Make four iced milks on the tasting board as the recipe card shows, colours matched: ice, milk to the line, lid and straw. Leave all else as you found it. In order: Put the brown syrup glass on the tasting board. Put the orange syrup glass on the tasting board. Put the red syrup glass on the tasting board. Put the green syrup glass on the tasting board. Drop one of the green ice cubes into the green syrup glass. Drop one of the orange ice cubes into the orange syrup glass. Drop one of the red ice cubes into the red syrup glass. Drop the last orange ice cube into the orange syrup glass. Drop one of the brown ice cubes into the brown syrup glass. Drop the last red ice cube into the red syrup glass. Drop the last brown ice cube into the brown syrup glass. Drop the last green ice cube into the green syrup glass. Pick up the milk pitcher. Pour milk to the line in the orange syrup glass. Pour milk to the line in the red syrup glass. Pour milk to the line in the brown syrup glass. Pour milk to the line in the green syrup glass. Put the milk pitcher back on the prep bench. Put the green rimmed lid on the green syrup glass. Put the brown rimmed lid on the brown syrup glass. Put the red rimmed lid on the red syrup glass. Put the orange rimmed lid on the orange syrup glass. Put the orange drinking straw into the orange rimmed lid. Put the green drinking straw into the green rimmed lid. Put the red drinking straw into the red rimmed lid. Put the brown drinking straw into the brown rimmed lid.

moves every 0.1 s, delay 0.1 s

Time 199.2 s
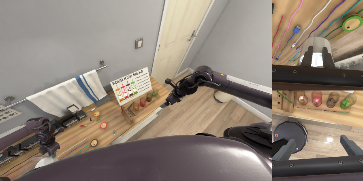C554 R555638327481597517563499577110e628559273 L361691247482585451594499465022e378574235

B517463502
B520456502
B523450503
B525446504
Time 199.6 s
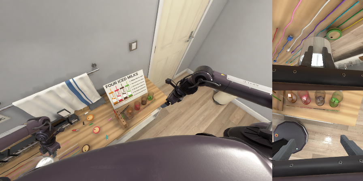C555 R555639327481597516563500577110e625559271 L361690247482585450594500465022e375574233

B526442504
B527440503
B528439503
B529438503
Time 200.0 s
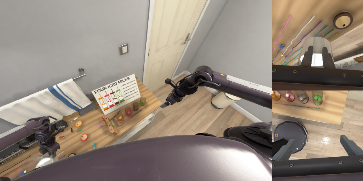C555 R554639326480597516563500577110e624559270 L360690246482585450594500465022e374574232

B528439504
B526442504
B525446503
B523451502
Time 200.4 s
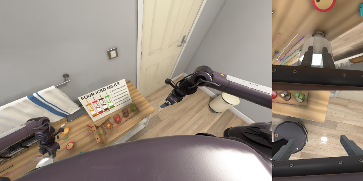C555 R554639326480597516563500577110e624559270 L360690246482585450594500465022e374574231

B520457502
B516464503
B513472502
B509479501
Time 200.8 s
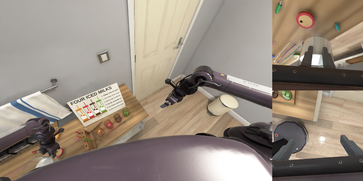C555 R554639326480597516563500577110e625559270 L360690245482585450594500465022e374574232

B505488501
hold
hold
hold
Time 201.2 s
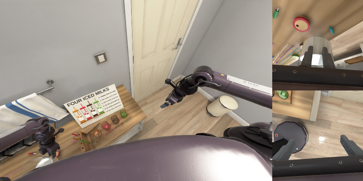C555 R554639326480597516563500577110e626559272 L360690246482585450594500465022e376574233

hold
hold
hold
hold
